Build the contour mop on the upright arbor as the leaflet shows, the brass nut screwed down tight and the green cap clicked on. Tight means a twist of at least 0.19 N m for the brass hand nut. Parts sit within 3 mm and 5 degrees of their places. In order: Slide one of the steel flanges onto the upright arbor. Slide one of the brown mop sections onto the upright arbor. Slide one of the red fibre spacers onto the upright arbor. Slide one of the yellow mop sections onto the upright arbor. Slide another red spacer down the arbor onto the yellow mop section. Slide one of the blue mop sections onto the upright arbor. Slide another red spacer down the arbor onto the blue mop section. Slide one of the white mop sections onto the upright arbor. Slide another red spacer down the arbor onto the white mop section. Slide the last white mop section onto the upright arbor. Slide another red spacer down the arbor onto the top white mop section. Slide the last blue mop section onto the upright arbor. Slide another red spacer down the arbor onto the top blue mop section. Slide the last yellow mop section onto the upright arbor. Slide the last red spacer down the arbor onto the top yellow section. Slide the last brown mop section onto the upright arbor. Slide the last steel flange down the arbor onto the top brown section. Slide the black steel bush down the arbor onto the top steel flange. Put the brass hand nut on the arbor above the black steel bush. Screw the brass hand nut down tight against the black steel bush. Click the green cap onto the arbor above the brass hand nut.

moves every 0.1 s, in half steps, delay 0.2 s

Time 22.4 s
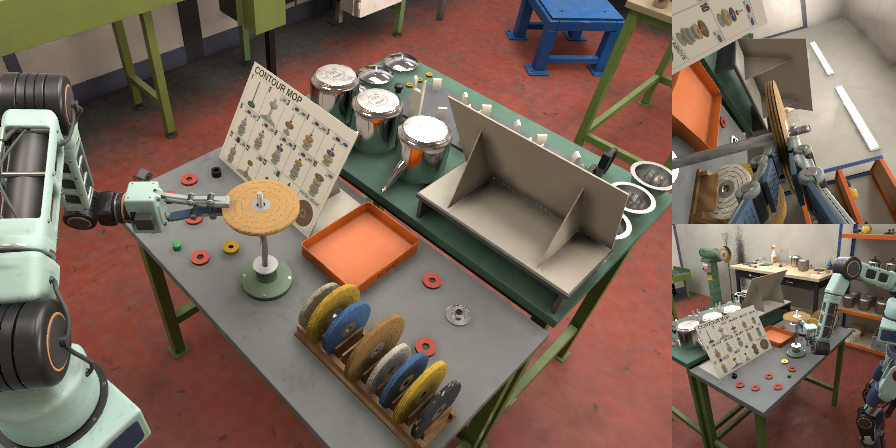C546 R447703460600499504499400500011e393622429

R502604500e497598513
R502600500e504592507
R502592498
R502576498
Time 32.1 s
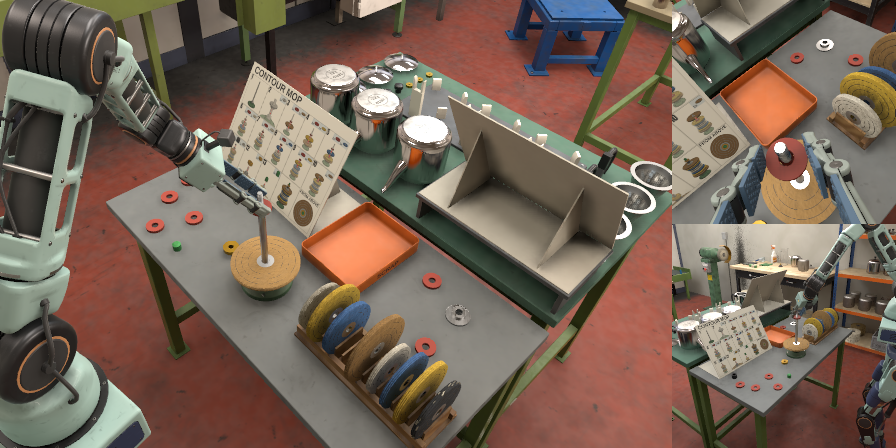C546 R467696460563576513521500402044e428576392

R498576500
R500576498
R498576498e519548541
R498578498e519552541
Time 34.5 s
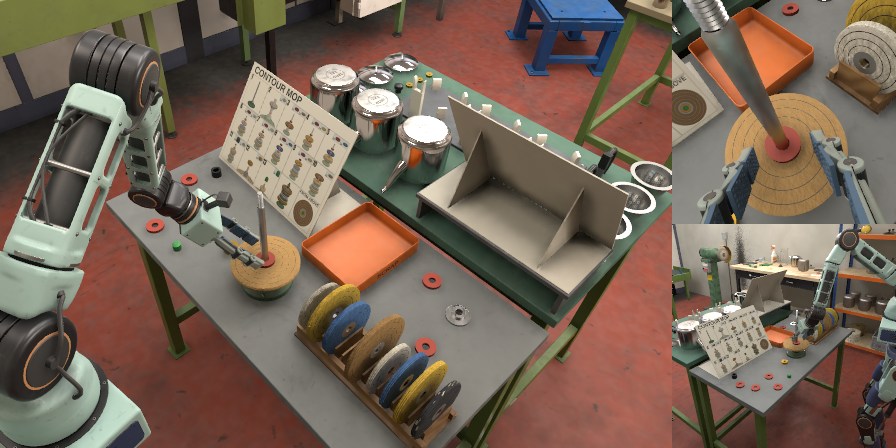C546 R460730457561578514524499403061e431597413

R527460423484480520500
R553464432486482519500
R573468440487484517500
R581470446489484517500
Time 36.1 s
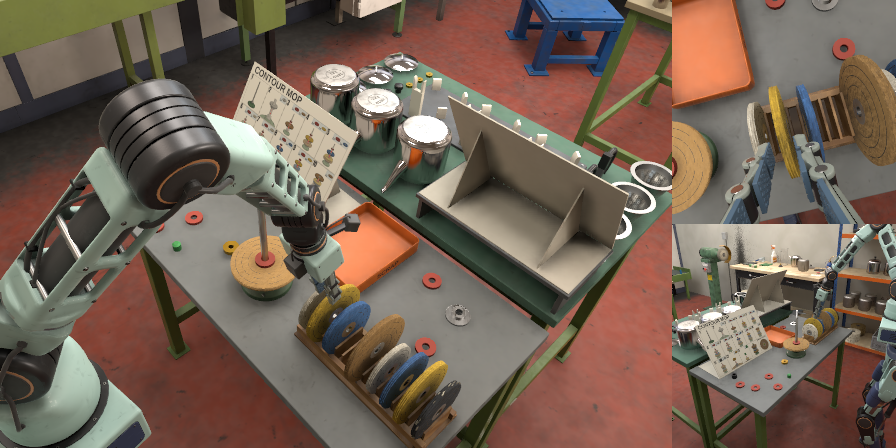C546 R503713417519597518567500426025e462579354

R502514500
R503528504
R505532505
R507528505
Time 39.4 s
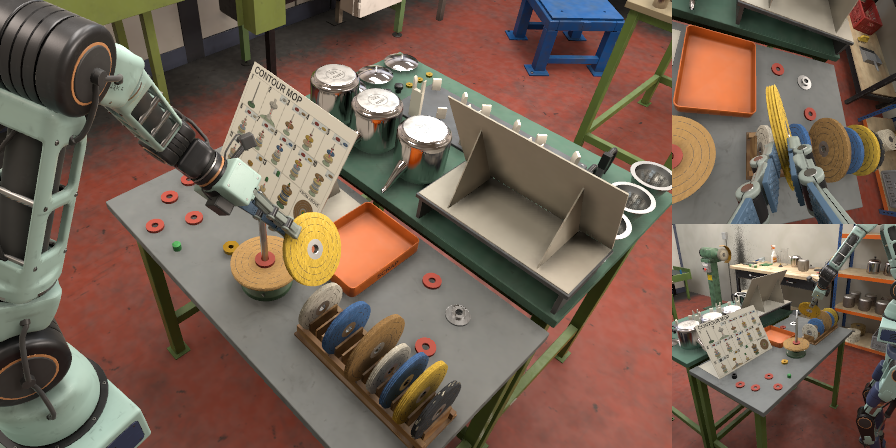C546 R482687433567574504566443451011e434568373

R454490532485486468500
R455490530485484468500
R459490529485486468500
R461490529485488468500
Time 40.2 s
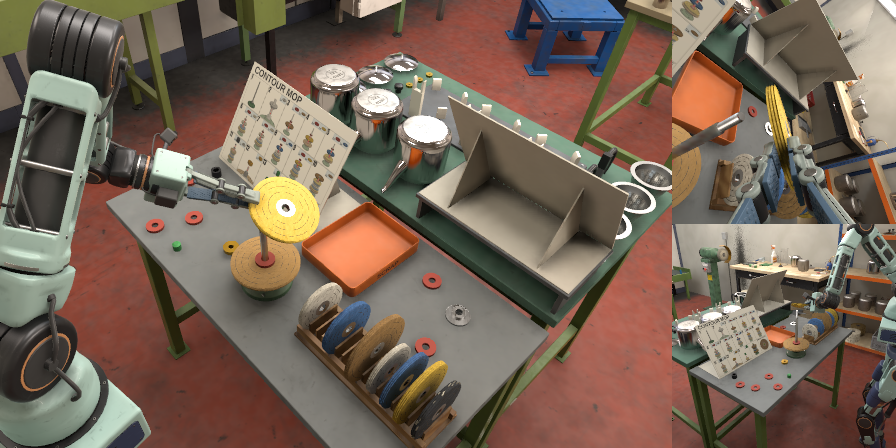C546 R463682447593535508536409479011e427584403

R463506526485486468500e442550553
R464512526486486470500e428548548
R469514519487490476500e436544538
R480514512490492482500e452536526
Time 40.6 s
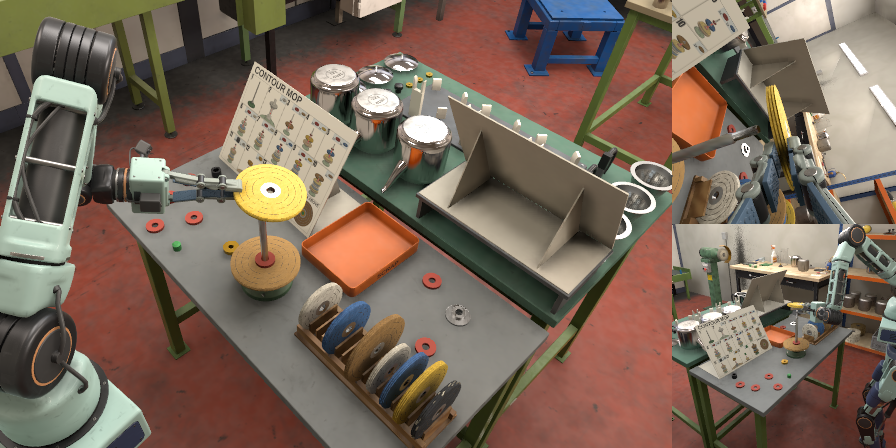C546 R454682453598513515515401492011e417595415

R489510506496494489500e470522514
hold
hold
hold
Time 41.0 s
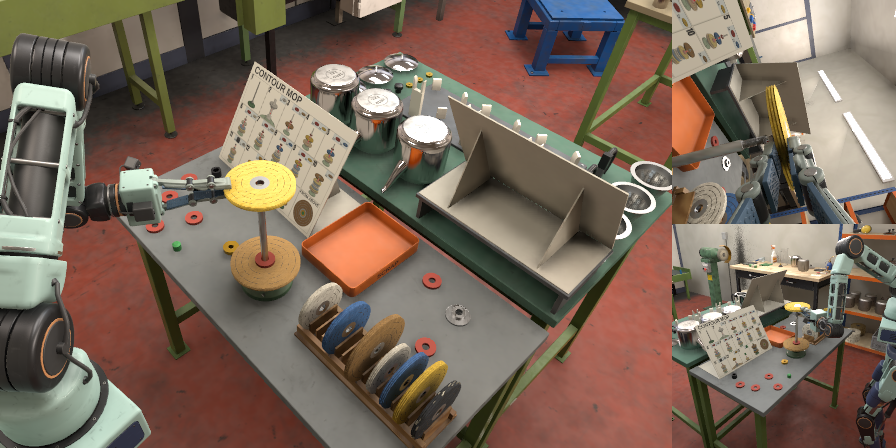C546 R450684456598501521501400500011e406603422

hold
R500514500e483510506
R500530500e468520511
R500542500e460530514
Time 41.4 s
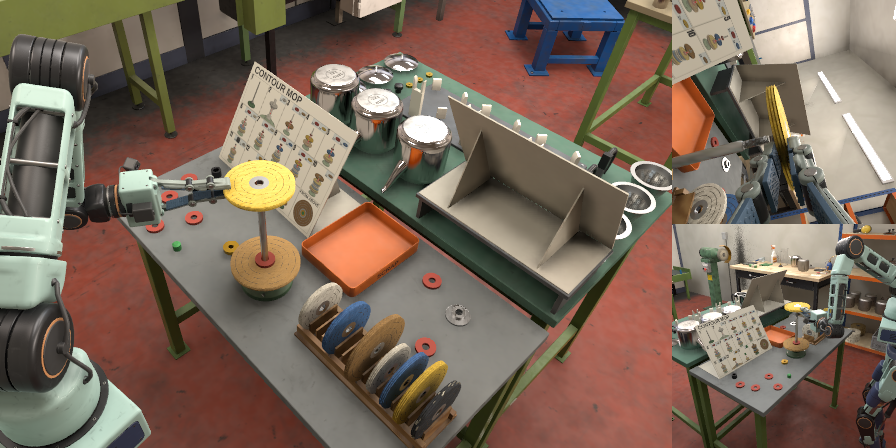C546 R449684456598500521500400500011e406602421

R500548500e462536516
R500554500
R500564500
R500580500
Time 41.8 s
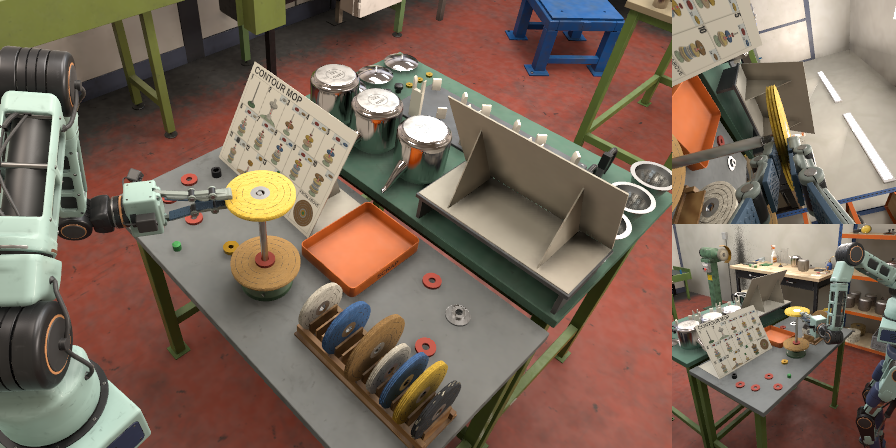C546 R449693456598500521500400500011e398609424

R500598498498500502500
R502608498
R502606498
R502598498
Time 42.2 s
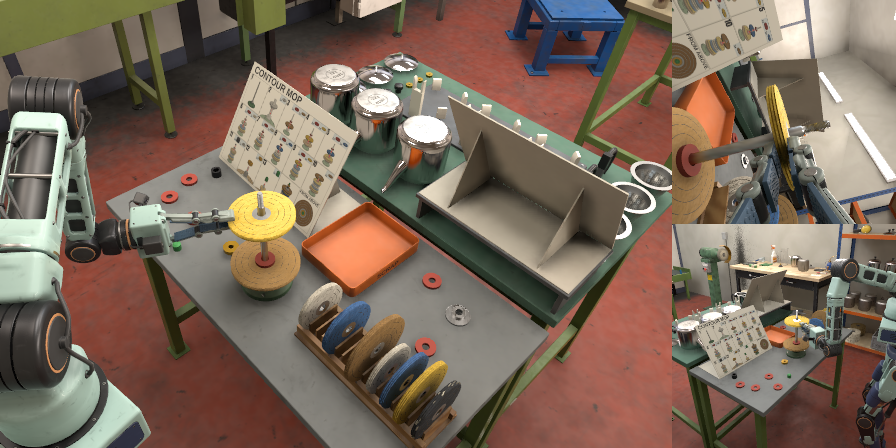C546 R449710456598498522499400499011e395625430

R502586498e500582508
R502564498e507562505
R502544498
R502522500
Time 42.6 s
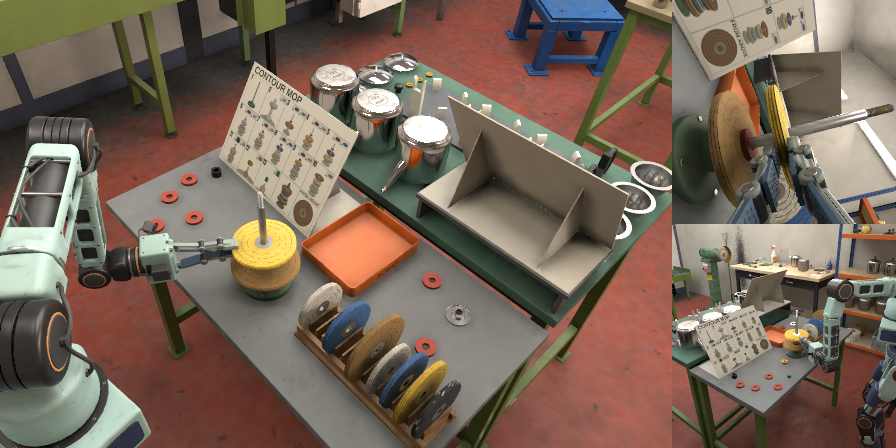C546 R449731456598499521499400500011e394645434

hold
hold
hold
R500496498500502500514
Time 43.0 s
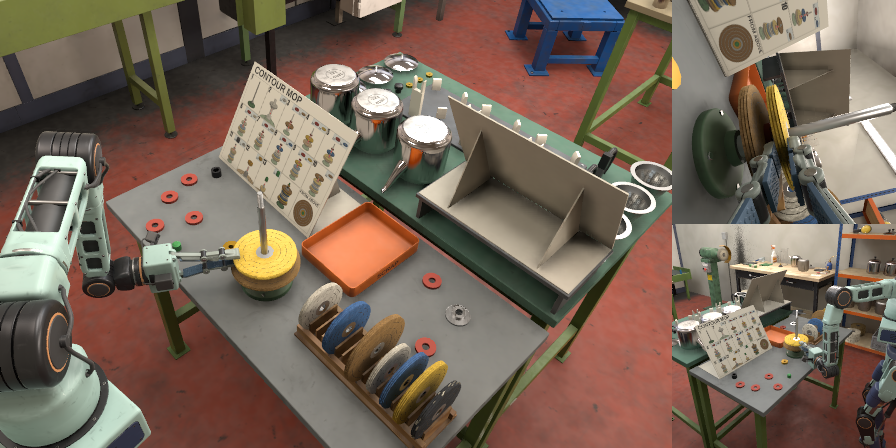C546 R449737456598500522500400500011e394650434

R498494498500502500506
R481496496
R462498494
R456500493503500504500e464498495
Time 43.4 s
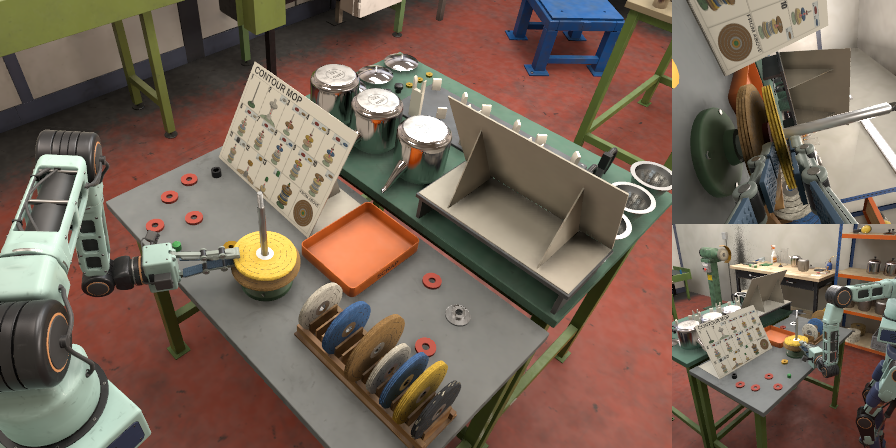C546 R449736456598500521500400500017e394650434

R460500496508502507540e460486492
R468502511513506516540e474480495
R475504528519510523540e502470500
R480506541524510526535
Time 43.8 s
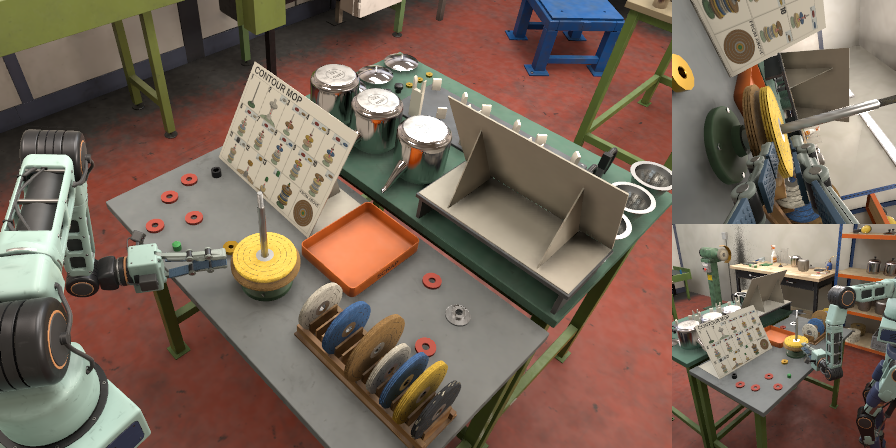C546 R441736455598502521503400497020e388648433

R481508545524510526500
R481506547524510526500
R481506547524508526500
R483506546526508527500
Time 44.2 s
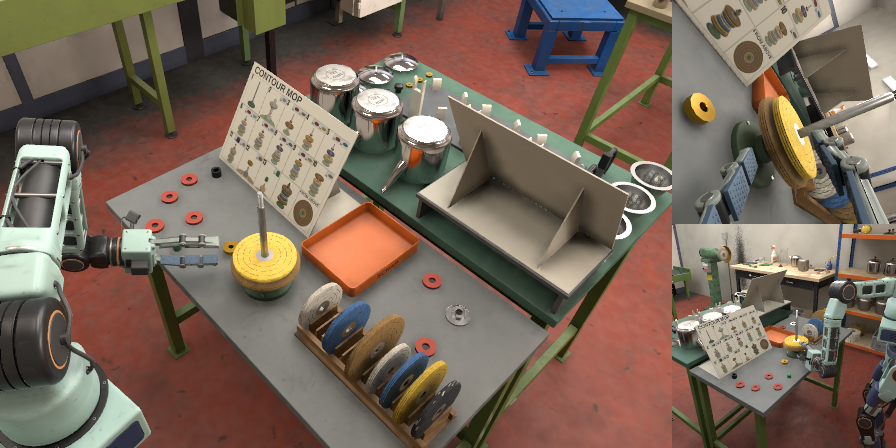C546 R436737461598515516518403483065e389643433

R481506547526508527500
R481506547524508526500
R479506547524508526500
R479506547524508528500e527482501
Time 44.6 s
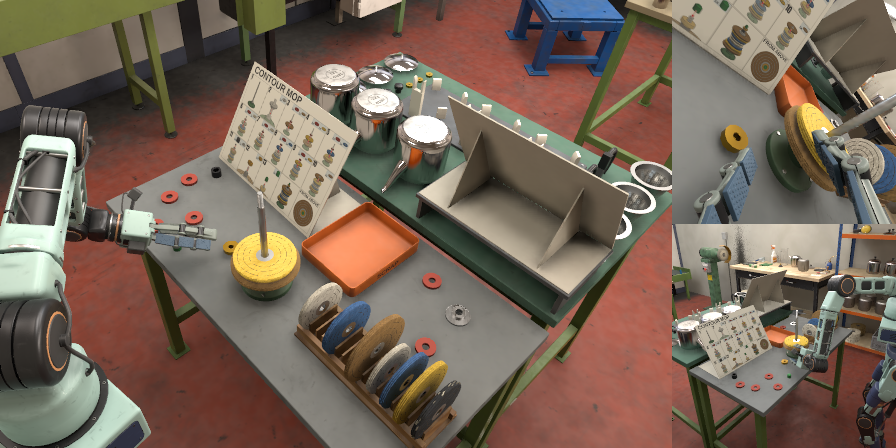C546 R432739473593534513536415461066e393637433

R481506547524508528500
R482504549524508528500
R478504550524508528500
R478506550524510528500
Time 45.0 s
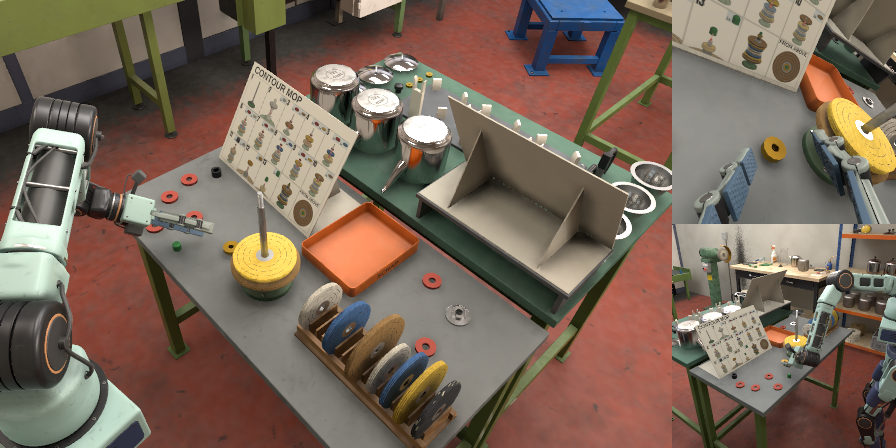C546 R427740483586549515548433444066e398634433

R481506545524508526500
R481504547526508525500
R479504547526508527500
R479506547524508528500
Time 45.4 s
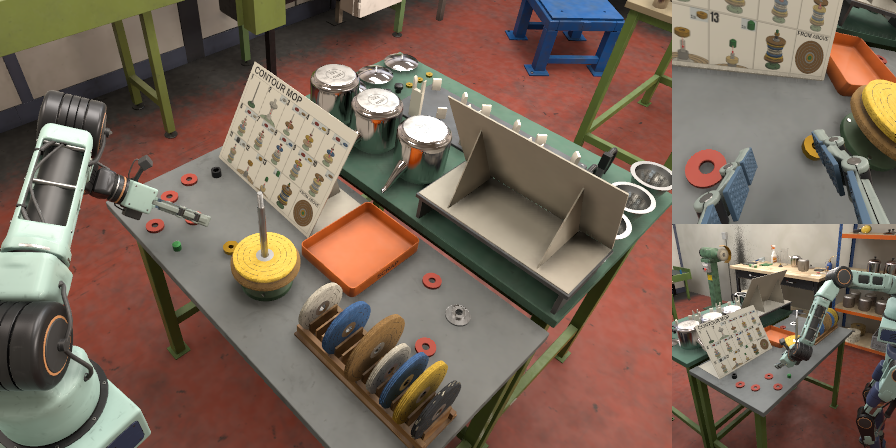C546 R423741494576562519555454430066e401631433

R479506547524508528500e527498501
R480506543524508526500
R483506536521508524500
R488506523516506519500
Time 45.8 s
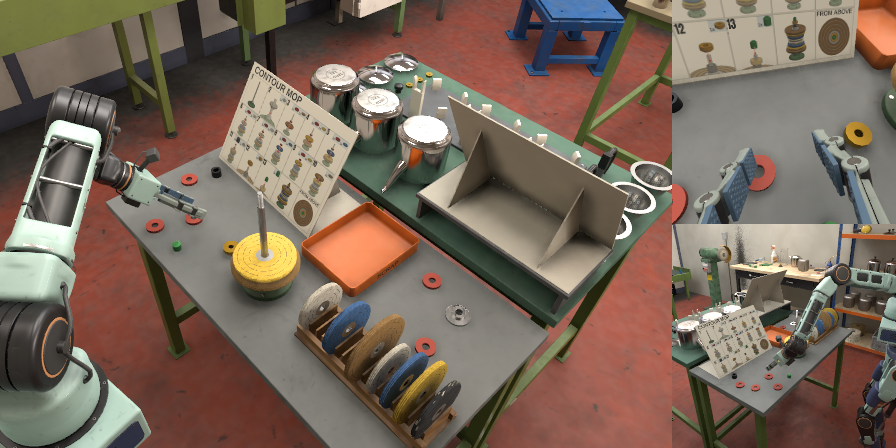C546 R418742504564572527556480420066e406630432

R494508511511504514500
hold
R500500500502500502500
R500500500
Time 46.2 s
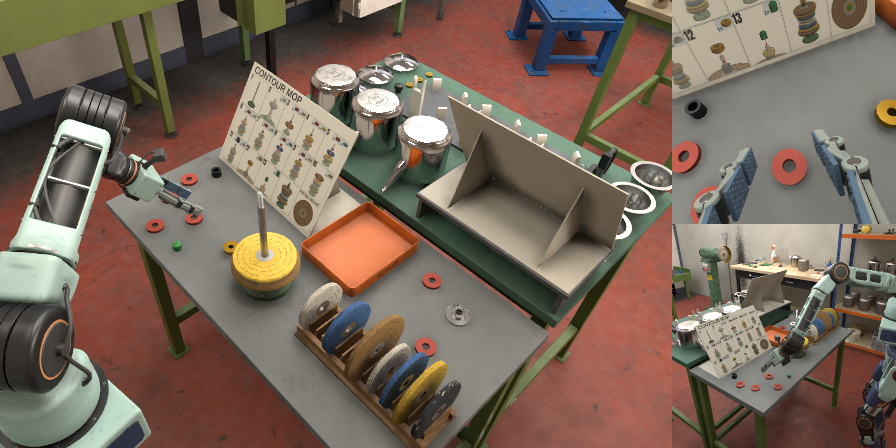C546 R415744510555577533553499415066e409629432

hold
hold
hold
R500512500
R500526498
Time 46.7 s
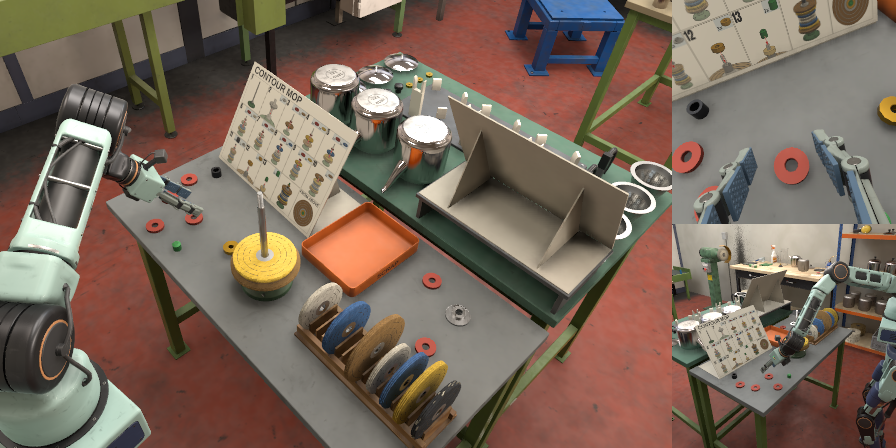C546 R415744510554577534553500415066e410629432

R500536498
R500538500
R500532500
R500524498
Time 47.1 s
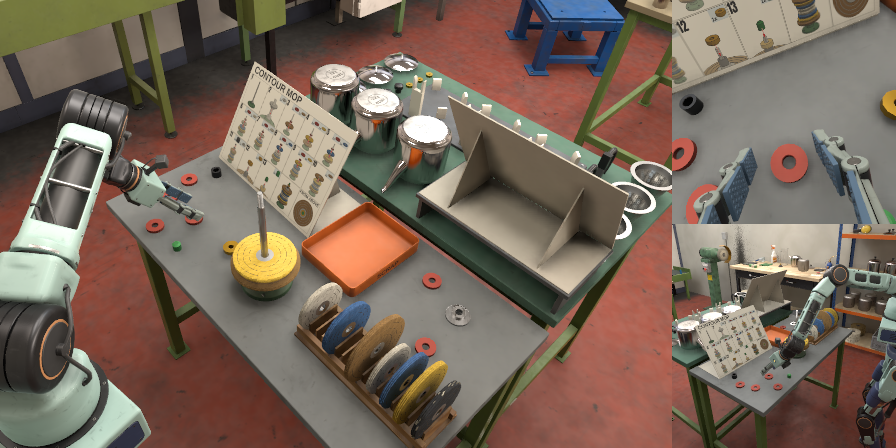C546 R415749510554577534553500415066e409632433

R500510500
R500504500
hold
R500500500500498500471
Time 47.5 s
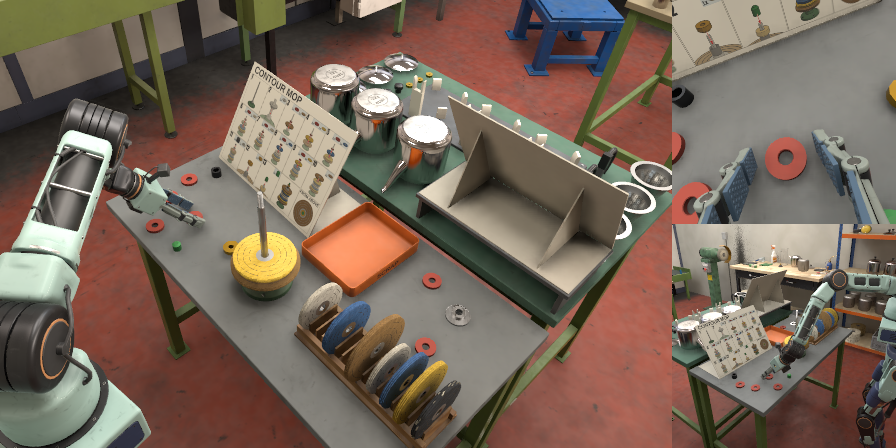C546 R415754510554577534553500415066e408637434

hold
hold
hold
hold
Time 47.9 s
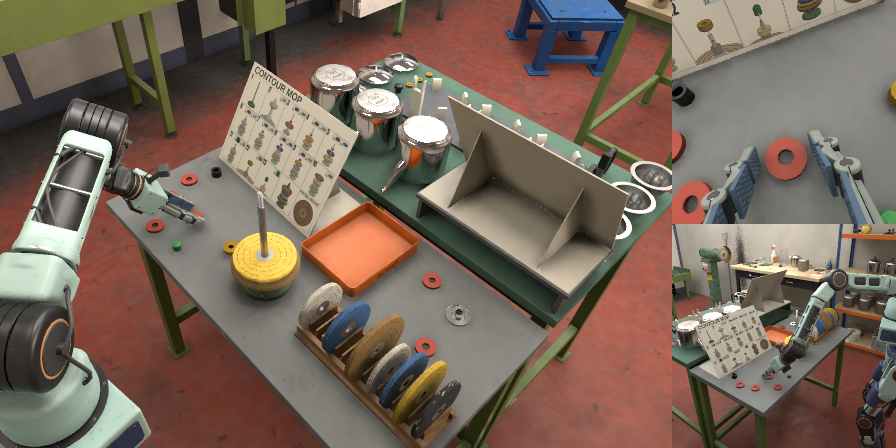C546 R415754510554577534554500416057e408636434

hold
hold
R500500500500500500490
R500490500
R500470500
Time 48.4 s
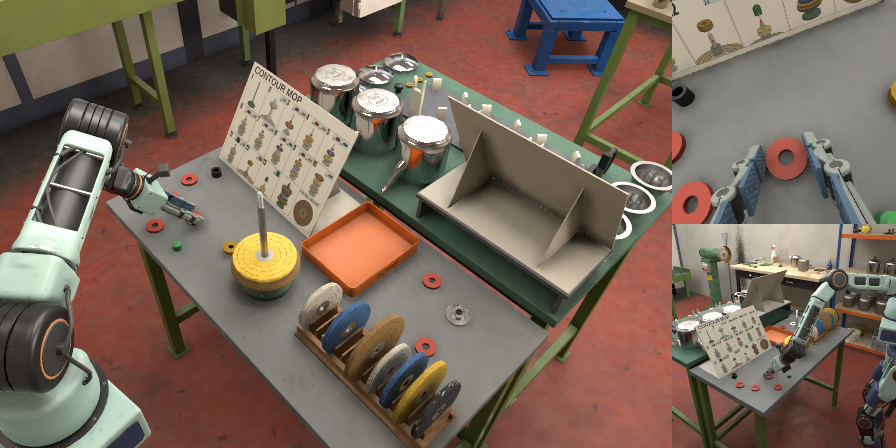C546 R415754510554577534554500416044e408636434

R507446494500502500500
R517426484500504500500e523436485
R529418472500506500500e532426479
R541418461
